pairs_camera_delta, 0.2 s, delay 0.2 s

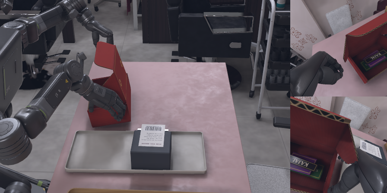R -131 49 1466, 0 64 77, 99 9 -8, 86, tips 14 -8 123, 21 94 125, 4 93 125, -12 94 122, -27 94 107. L -165 -165 1678, 2 96 29, -100 -1 9, 0, tips 15 -44 124, 22 -54 126, 4 -50 125, -12 -51 122, -28 -53 109. Base. Camera 908, -3 -84 -54

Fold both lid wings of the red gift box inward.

R: position x=+1 y=+10 z=+7 rotation rx=-0.9 ry=+1.3 rz=-1.1 grip=-24 thumb thumb_x=+0 thumb_y=+21 thumb_z=+1 middle middle_x=+0 middle_y=+0 middle_z=+0 ring ring_x=+0 ring_y=+0 ring_z=+0 little little_x=+0 little_y=+1 little_z=+0 | L: position x=-27 y=+58 z=-44 rotation rx=+10.8 ry=-3.8 rz=-4.0 thumb thumb_x=+0 thumb_y=-3 thumb_z=-1 index index_x=+0 index_y=+2 index_z=-1 middle middle_x=+0 middle_y=+0 middle_z=+0 ring ring_x=+0 ring_y=+0 ring_z=+0 little little_x=+0 little_y=+0 little_z=+0 | base forward=+0 left=+0 turn_left=+0.0
